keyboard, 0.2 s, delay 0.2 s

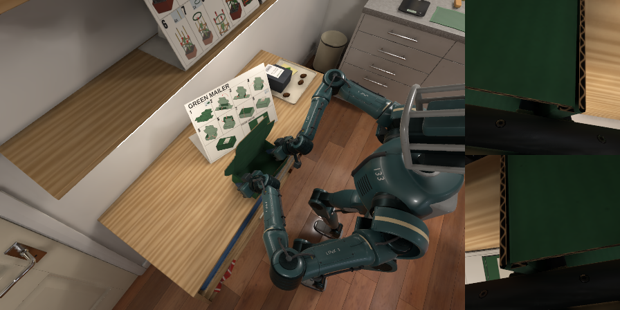R 170 976 642, -48 78 40, -64 0 -76, 9. L 28 976 473, -47 79 40, -65 0 -76, 9. Base. Camera 1863, 0 85 53, 100 0 0

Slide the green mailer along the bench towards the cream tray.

R> x9 L> x9 B -5 -34 0.8
